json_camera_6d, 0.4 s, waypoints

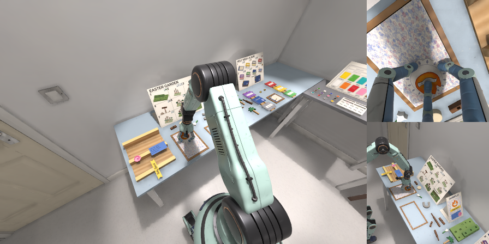R 14 114 855, -5 76 64, -88 -34 34, 45, tips 0 -32 147, 27 16 147, -25 14 145. Base. Camera 734, 0 -67 -75
{"arm": {"position": [0.014, 0.114, 0.855], "rotation": [-0.477, 0.550, -0.686, -0.878, -0.339, 0.339], "gripper": 0.045, "thumb": [0.000, -0.032, 0.147], "index": [0.027, 0.016, 0.147], "middle": [-0.025, 0.014, 0.145]}, "base": [0.000, 0.000, 0.000]}

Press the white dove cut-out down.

{"arm": {"position": [0.015, 0.119, 0.857], "rotation": [-0.476, 0.542, -0.692, -0.878, -0.338, 0.338], "gripper": 0.051, "thumb": [0.000, -0.032, 0.147], "index": [0.027, 0.016, 0.147], "middle": [-0.031, 0.018, 0.148]}, "base": [0.000, 0.000, 0.000]}
